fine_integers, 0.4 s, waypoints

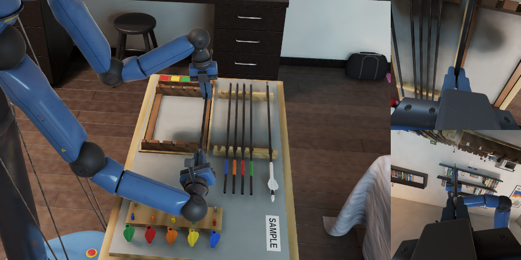R 548 -45 175, -1 100 0, -90 -1 -43, 8. L 545 301 174, 15 0 -99, -99 -1 -15, 8. Base. Camera 626 -1285 1229, -6 79 -61, 100 9 1
54769,-4473,17547,-13929,8717,8845,760,54498,30135,17364,-21521,21382,-1603,773,0,0,0

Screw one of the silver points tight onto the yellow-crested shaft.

54798,-4566,17573,-9790,15289,15331,23,54483,30214,17373,-21465,21434,-1598,3,-6,4,-1
